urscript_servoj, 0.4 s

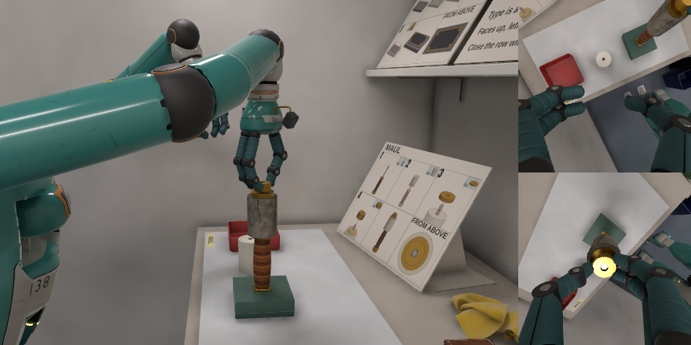R joints 123 17 -63 57 95 -105 -151, 506 102 1061, -1 0 -100, -77 -64 0, 24, tips 0 -23 145, 12 19 146, -12 17 146. L joints 75 96 -17 117 110 -99 112, 418 312 1116, 26 -15 -95, -47 -88 1, 48, tips 0 33 130, 12 -32 130, -12 -32 130. Torso joints 431. Base. Camera 414 -742 1247, 10 97 -20, 99 -10 0
servoj([2.1467, 0.3004, -1.1062, 0.9950, 1.6575, -1.8321, -2.6415]) # right
rq_move(207) # right
set_thumb([0.000, -0.023, 0.145]) # right
set_index([0.012, 0.019, 0.146]) # right
set_middle([-0.012, 0.017, 0.146]) # right
servoj([1.3115, 1.6715, -0.3036, 2.0410, 1.9196, -1.7291, 1.9508]) # left
rq_move(159) # left
set_thumb([0.000, 0.033, 0.130]) # left
set_index([0.012, -0.032, 0.130]) # left
set_middle([-0.012, -0.032, 0.130]) # left
set_torso([0.431])
set_base([0.000, 0.000, 0.0000])

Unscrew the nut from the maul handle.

servoj([2.1512, 0.3045, -1.1251, 0.9912, 1.6721, -1.8179, -1.9174]) # right
rq_move(194) # right
set_thumb([0.000, -0.026, 0.145]) # right
set_index([0.012, 0.022, 0.146]) # right
set_middle([-0.012, 0.021, 0.147]) # right
servoj([1.3094, 1.6704, -0.3051, 2.0408, 1.9180, -1.7276, 1.9500]) # left
set_index([0.012, -0.032, 0.131]) # left
set_middle([-0.012, -0.032, 0.131]) # left
set_base([0.000, 0.000, -0.0002])
